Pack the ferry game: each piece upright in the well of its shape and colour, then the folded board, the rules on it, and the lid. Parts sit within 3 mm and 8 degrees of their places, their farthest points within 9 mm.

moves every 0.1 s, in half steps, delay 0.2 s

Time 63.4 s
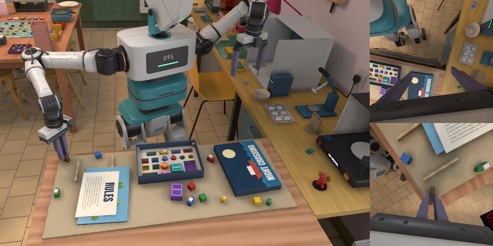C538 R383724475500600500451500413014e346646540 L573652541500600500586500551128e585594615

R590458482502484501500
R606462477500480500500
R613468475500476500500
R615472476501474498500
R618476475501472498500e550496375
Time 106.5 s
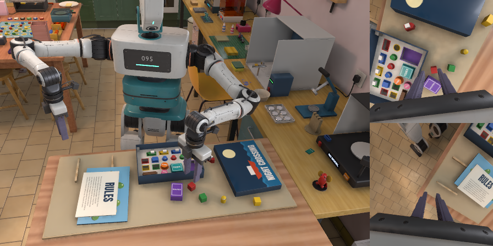C538 R387698477500600500555500417028e340633535 L516716443500600501565501424042e569660496

hold
L500500500
L500500500500500500500
L500506500
L500522500500498500500
L500534500
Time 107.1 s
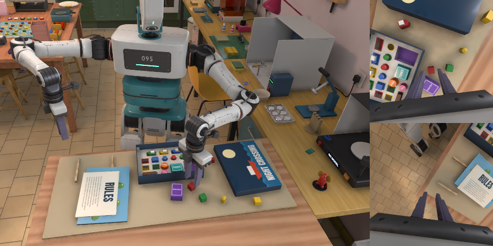C538 R387698477500600500555500417028e340633535 L517719442500600500564500423042e568662496

L499532502
L499520502500500500477
L500510500
L500506500
L500504500
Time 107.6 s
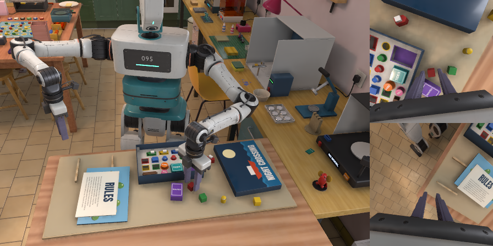C538 R387698477500600500555500417028e340633535 L517726442500600500565500424042e568664496

hold
hold
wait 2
L500480500
L495456502500502500500
L478432513500510500500
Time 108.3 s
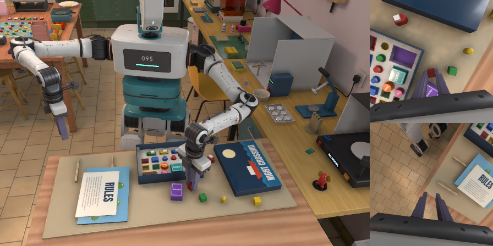C538 R387698477500600500555500417028e340633535 L517727442500600500565500424023e568665496

L454422528500516500500e490468486
L429434544500522500500e476472478
L409454558502528501500e467470475
L398476565502532501500e456478473
L392492567502532501500e446480472
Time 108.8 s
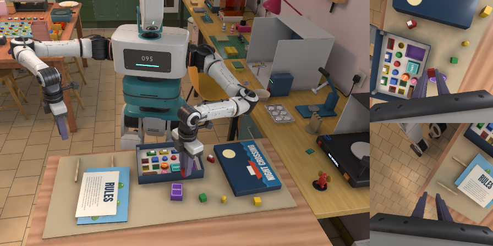C538 R387698477500600500555500417028e340633535 L507710448500600499556499417023e566658493

L394510568502532501500e442482472
L398522565500530500500
L411538557501524503500
L428550546501520503500
L456548528501514503500
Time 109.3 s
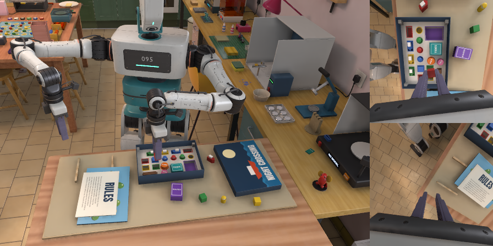C538 R387698477500600500555500417028e340633535 L479709466501600500529499404023e550654486

L480540514500506500500
L492522504500502500500
hold
hold
hold
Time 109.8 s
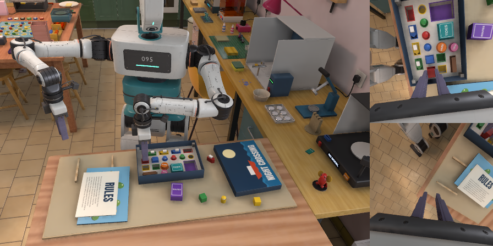C538 R387698477500600500555500417028e340633535 L468720474501600500518500402023e541660485

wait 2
L502504501
L502506501
L500510500
L500510500
L500510500
